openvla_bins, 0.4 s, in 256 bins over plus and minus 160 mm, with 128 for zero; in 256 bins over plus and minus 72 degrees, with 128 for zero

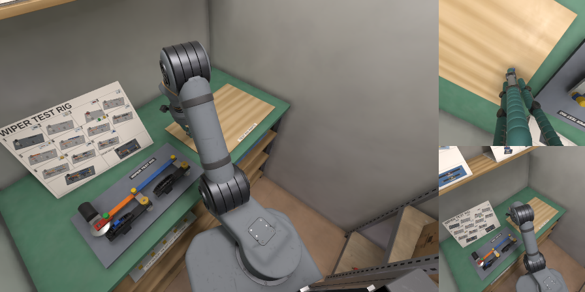R -118 -66 898, 10 42 90, 49 77 -41, 29. Camera 732, 0 -61 -79

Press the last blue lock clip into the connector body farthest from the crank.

133 122 129 110 138 160 58
